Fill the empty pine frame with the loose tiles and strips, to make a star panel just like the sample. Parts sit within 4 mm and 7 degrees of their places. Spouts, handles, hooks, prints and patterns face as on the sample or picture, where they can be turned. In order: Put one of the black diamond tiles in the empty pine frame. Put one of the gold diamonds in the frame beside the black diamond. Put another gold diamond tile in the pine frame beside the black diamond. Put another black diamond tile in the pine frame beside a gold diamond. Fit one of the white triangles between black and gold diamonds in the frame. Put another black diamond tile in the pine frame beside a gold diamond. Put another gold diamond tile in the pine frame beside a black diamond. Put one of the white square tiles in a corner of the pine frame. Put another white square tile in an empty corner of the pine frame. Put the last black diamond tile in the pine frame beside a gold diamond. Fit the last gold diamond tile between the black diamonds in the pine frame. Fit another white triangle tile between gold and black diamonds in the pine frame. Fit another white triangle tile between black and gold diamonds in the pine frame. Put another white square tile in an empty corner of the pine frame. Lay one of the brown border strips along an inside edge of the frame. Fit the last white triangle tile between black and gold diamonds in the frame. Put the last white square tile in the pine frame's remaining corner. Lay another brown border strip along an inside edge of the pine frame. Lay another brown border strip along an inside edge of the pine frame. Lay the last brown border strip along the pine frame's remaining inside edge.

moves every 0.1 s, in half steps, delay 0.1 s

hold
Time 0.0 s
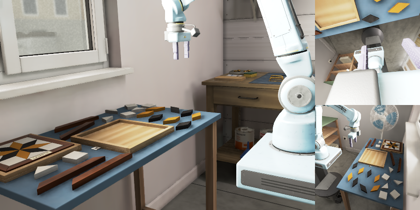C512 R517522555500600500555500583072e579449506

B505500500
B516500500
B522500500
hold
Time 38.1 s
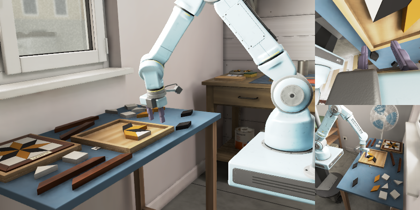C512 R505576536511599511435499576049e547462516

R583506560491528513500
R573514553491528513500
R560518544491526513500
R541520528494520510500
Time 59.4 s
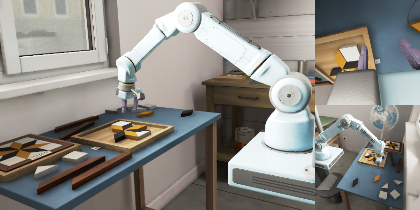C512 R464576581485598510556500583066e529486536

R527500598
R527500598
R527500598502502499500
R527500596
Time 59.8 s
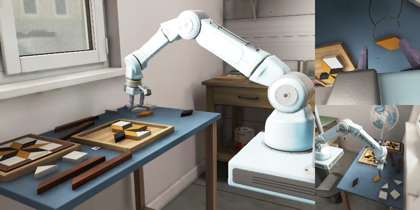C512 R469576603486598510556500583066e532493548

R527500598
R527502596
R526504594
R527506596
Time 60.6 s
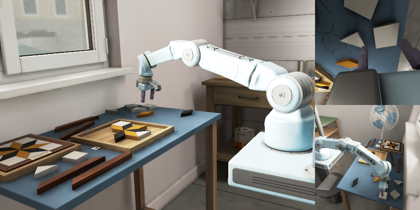C512 R480580640486598510556499583066e537521571

R501508512
R499504504
hold
hold
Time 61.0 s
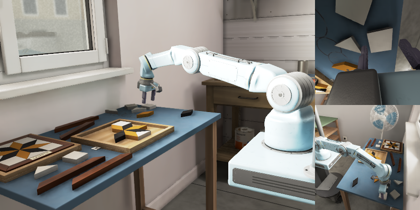C512 R480581641486598511556499583066e537525572

hold
R498512501
R498524501
R499526502
R501516504500502500487
R504508505
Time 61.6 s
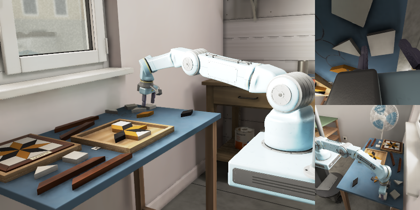C512 R480585642486598511557499582063e537528572

R503504503500500500500
hold
R501502502500500500495
hold
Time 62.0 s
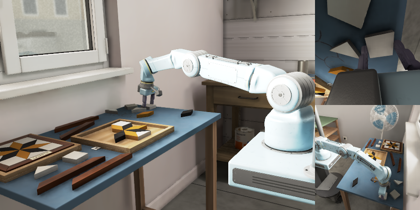C512 R480586642486598511557499582055e537529573

hold
R500492500
R500482500
R500468500
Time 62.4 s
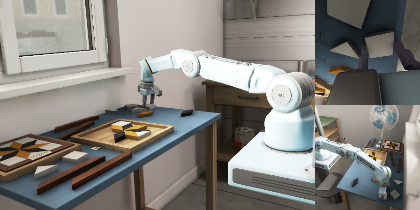C512 R480585642486598511557499582055e537528573

R499462498
R498466484500510500500
R497474468500522500500
R496478449500526500500
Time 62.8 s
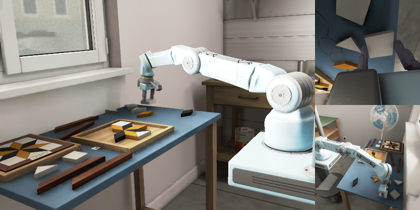C512 R480578640486598511561499579055e537518569

R498484440500528500500
R499490430499532498500
R498496419499534498500
R499500413500534500500
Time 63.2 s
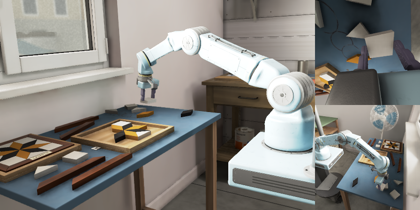C512 R480575626489598514578499563055e535500557

R500500411500536500500
R501498413499538498500e477454425
R501500413498538499500e477462425
R501500413500536500500
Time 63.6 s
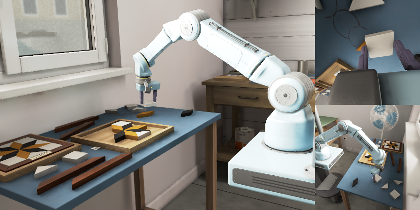C512 R480575607493598517592500539055e531488541

R503500414500536500500
R503500414498536499500
R503500412499536498500
R503500412499536498500
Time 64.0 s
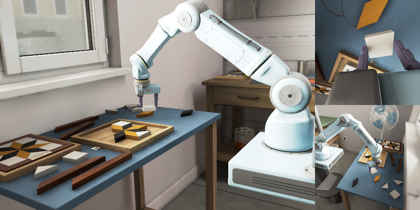C512 R480575588498598518599500512055e528482525

R503500412500536500500
R506500415500536500500
R506500415500536500500
R507502413500538500500
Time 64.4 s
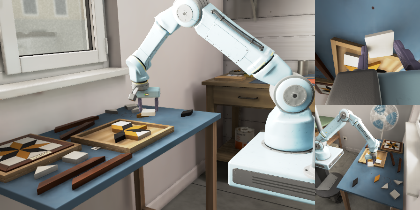C512 R481575569503598518599500484055e526478509

R508502415499536498500
R507504419499536498500
R506508430500536500500
R506512446500532500500
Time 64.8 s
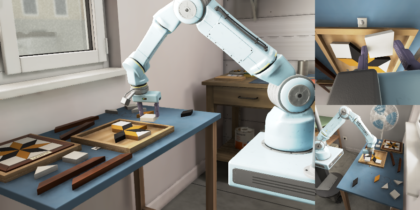C512 R483575551508598517590500457055e526477495

R506510467498524501500
R504508484498512501500
R500504494500504500500
hold
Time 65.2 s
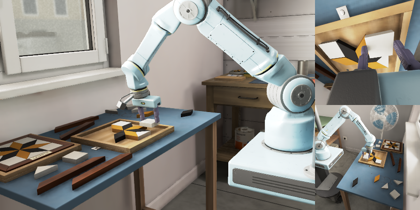C512 R484577544510598515583500444055e525478492

hold
hold
hold
R501504502
R501508504499500502500
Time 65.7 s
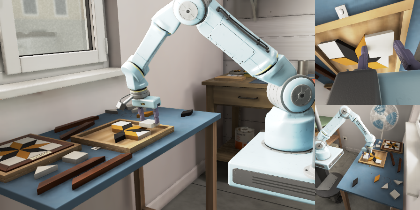C512 R484578544510598515583500444055e525478492

R501512504
R500514500
R495514497
R494514500
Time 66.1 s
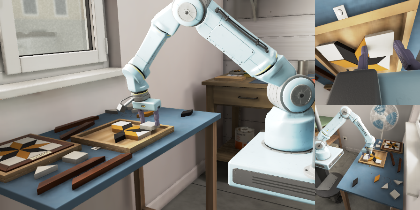C512 R483581545509599515583501444055e524479493

R496512499
R498508499500500500510
R500502500500500500505
hold
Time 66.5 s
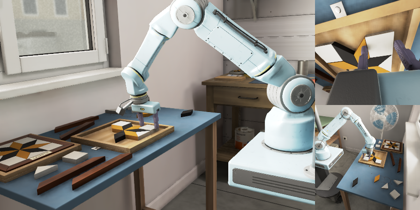C512 R483582544509599514583501444062e523480493

hold
hold
hold
R500492500
R501482502
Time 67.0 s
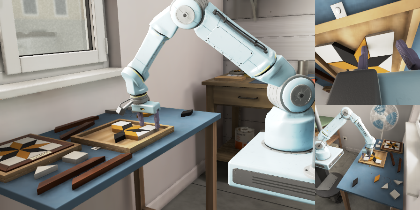C512 R483582545509599514583501444060e523480493

R511476516498496501500
R522476533496492501489
R537482558495490504500
R550488575495490504500
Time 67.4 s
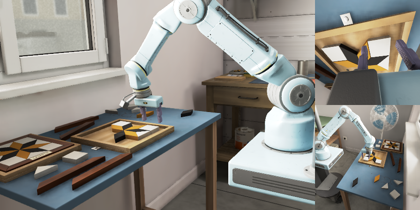C512 R487577552507599513586501448051e527476499

R557494586494490502500
R557498588494488502500
R560500589494488502500
R560500589495488504500
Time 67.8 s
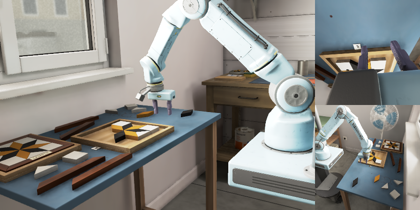C512 R500576571505600509590500456049e533473515

R560500589495488504500
R560500591494490502500
R560502591496490501500
R557506588494488502500
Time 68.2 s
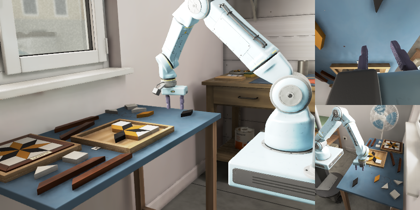C512 R513576591502600505593500464049e540473532

R553512579494488502500
R545518566494490502500
R529520544496492501500
R518518526498494501500
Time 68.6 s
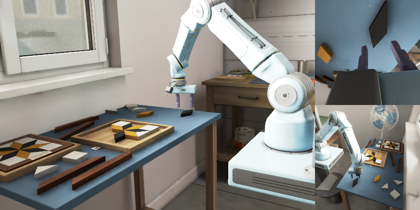C512 R523580605501600501596499471049e545478545

R507512511
hold
R500500500
hold
hold
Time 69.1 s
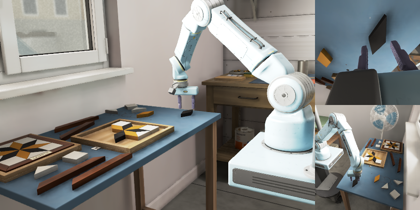C512 R524581606501600500596499473049e545479547

R499510498501500502500
R499520498
R502524499
R503522497500500500488
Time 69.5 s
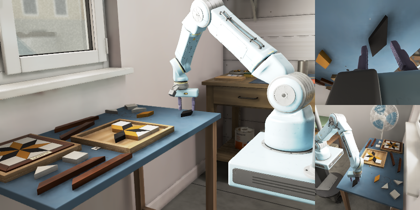C512 R524585606500600501596500473049e545480548

R506514498
R504504499
hold
R500500500500500500495
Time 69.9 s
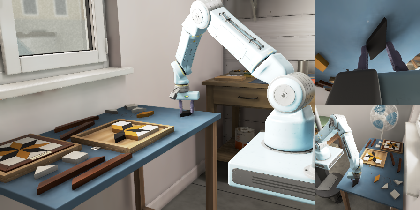C512 R525587606500600501596500473039e545481549

hold
hold
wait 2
R500488500
R499476498
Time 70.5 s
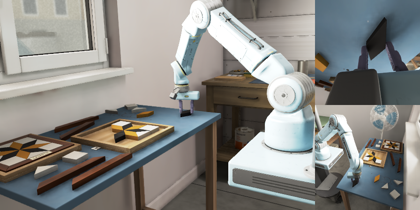C512 R525586606500600500596500473038e545480549

R486464487500508500500
R468460474500518500500
R445464457500526500500
R428472443500530500500
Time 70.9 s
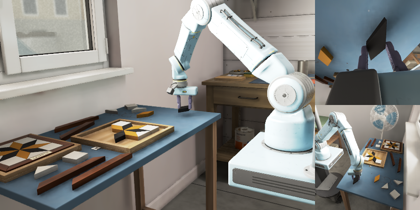C512 R518578600500600501592500461038e542476541

R420486435500532500500
R419494431500532500500
R417500432500530500500
R416502430498532501500
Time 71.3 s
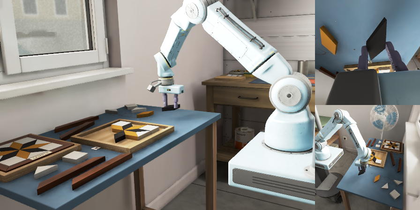C512 R503576588500600501582500443038e533477528

R416502430498532501500
R416500430500530500500
R416500428500530500500
R419500431500532500500
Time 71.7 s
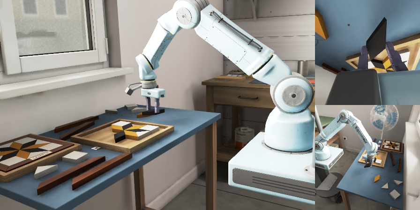C512 R484576572500600500566500425038e524482515

R418502429500532500500
R418502427500532500500
R418502427501532502500
R421504431501530502500
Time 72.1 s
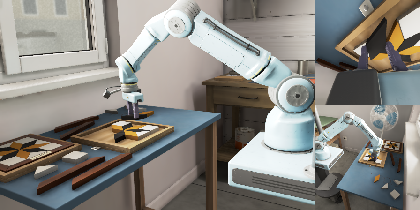C512 R466576556501600500545500411038e517490504

R430506436500530500500
R441510446500530500500
R459512464500524500500
R478510479498514501500
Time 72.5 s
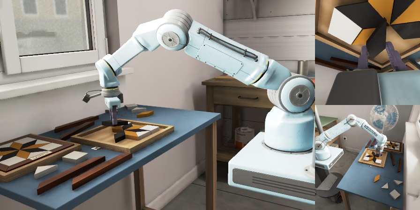C512 R451578543501600501524501403038e511498496

R492506492499506502500
R498502499501502502500
hold
hold
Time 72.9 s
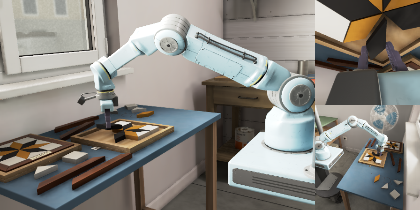C512 R449579542500600501519501402038e511499496

hold
R500510500
R500520500501500498500
R502524501
R505520503
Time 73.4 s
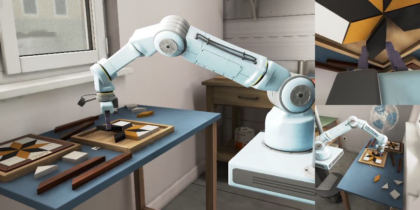C512 R449582542501600501519501402038e510501496

R505514503
R502510501500500500510
R500504500500500500505
hold
